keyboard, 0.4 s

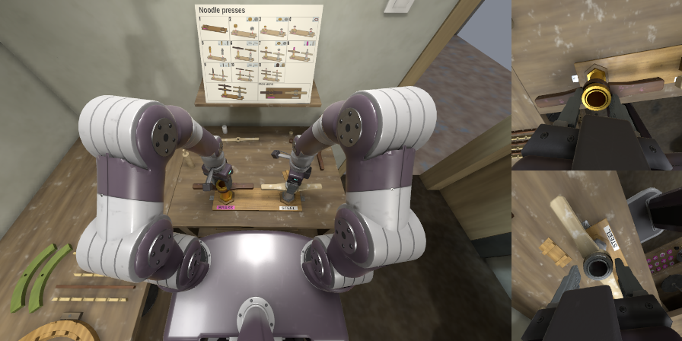R 146 613 338, 0 100 -1, -32 -1 -95, 66. L -134 613 337, 1 100 0, 94 -1 -35, 52. Base. Head 0 57. Camera 759, 0 84 54, 100 0 0

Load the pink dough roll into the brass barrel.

R> d7 r43 w6 j1 L> r1 e35 x10
